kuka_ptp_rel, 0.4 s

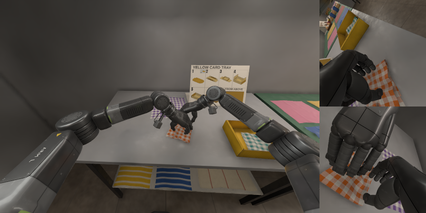R joints 76 36 -65 75 97 -71 -44, 565 -138 898, 1 1 -100, 23 97 1, 38, tips 15 20 124, 21 73 126, 4 73 125, -12 74 121, -27 75 109. L joints 83 15 -80 83 94 -60 -45, 489 -89 902, 20 -4 -98, 23 97 0, 46, tips 15 -17 124, 21 -77 126, 4 -78 125, -13 -77 122, -27 -79 109. Torso joints 254. Base. Head 2 34. Camera 120 2 1355, 78 3 -62, 4 -100 0

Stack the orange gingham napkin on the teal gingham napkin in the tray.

R: PTP_REL {A1 0.58, A2 1.82, A3 0.73, A4 1.00, A5 0.62, A6 -1.37, A7 0.84}
R: GRIP(38.2)
L: PTP_REL {A1 0.94, A2 -4.85, A3 -0.22, A4 -2.51, A5 -0.94, A6 -0.09, A7 2.28}
